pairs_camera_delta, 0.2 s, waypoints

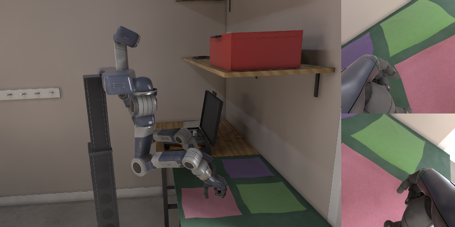R 196 364 1166, -1 92 40, 100 -2 8, 37, tips 15 11 124, 15 82 125, 6 43 74, -10 40 66, -21 39 59. L 182 317 1351, 3 100 9, -100 4 -7, 37, tips 15 -11 124, 15 -82 125, 6 -44 74, -10 -41 66, -21 -40 59. Base. Camera 721, -4 -97 -25

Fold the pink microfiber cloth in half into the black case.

R: position x=-1 y=-1 z=+1 rotation rx=-0.1 ry=+0.0 rz=+0.0 grip=-1 thumb thumb_x=+0 thumb_y=+0 thumb_z=+0 index index_x=+0 index_y=+0 index_z=+0 middle middle_x=+0 middle_y=+0 middle_z=-1 ring ring_x=+0 ring_y=+0 ring_z=+0 little little_x=-1 little_y=+0 little_z=+0 | L: position x=+1 y=+0 z=+1 rotation rx=-0.2 ry=-0.5 rz=-0.3 grip=-1 thumb thumb_x=+0 thumb_y=+0 thumb_z=+0 index index_x=+0 index_y=+0 index_z=+0 middle middle_x=+0 middle_y=+0 middle_z=-1 ring ring_x=+0 ring_y=+0 ring_z=+0 little little_x=-1 little_y=+0 little_z=-1 | base forward=+0 left=+0 turn_left=-2.7
